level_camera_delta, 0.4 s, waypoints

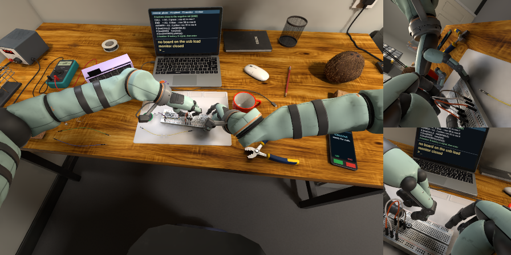R 38 479 317, -52 85 10, 19 0 98, 33, tips 13 9 104, 13 72 105, 5 37 54. L -17 469 333, 24 96 15, -97 23 9, 4, tips 15 -27 90, 15 -52 92, 5 -36 62. Camera 494, -3 85 52, 100 3 0

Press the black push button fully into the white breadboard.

R500500500500500500485t500507500i500493500m500500500 L501502500500500500501t500500500i500500500m500500499
